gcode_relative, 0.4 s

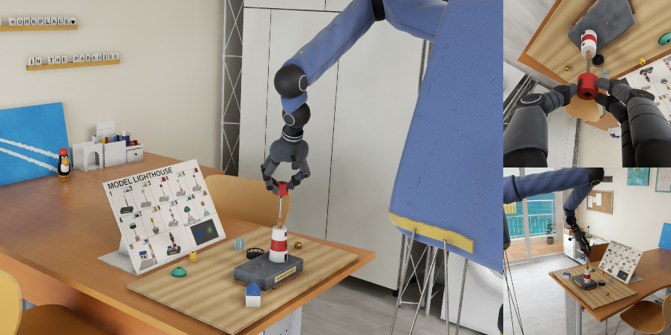R 701 -162 299, 36 -28 -89, 62 79 0, 29, tips 0 -27 176, 15 24 178, -15 24 178. Base. Camera -431 1226 834, 65 -71 -26, -73 -68 4

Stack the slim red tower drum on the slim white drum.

G91 G1 X-0.6 Y0.0 Z-50.3 A0.7 B0.0 C0.0 S14.0
